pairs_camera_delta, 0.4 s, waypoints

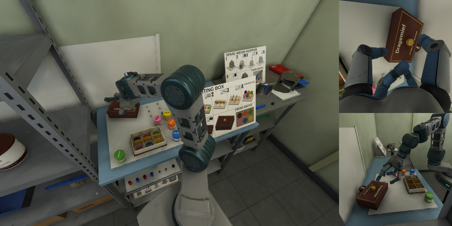R -241 -40 800, -26 28 93, 50 -78 37, 59, tips 0 -39 157, 83 0 158, 0 39 157, 24 0 117. Base. Camera 672, 0 -70 -71

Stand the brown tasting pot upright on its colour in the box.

position x=-51 y=-45 z=+38 rotation rx=+0.6 ry=+2.1 rz=+29.3 thumb thumb_x=+0 thumb_y=+1 thumb_z=+0 index index_x=+0 index_y=+0 index_z=+0 middle middle_x=+0 middle_y=+0 middle_z=+0 ring ring_x=+0 ring_y=+0 ring_z=-6 | base forward=+0 left=+0 turn_left=+0.0
